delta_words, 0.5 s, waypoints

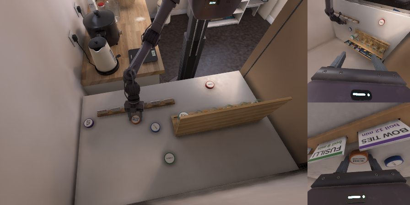R -149 846 368, -2 88 -47, 100 0 -6, 58. L 427 319 684, -40 76 -51, 82 54 17, 80. Base. Camera 862, -4 87 50, 100 4 0

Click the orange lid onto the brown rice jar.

R right 15 up 25 near 2 ccw 1 close 11 L right 0 B500500500
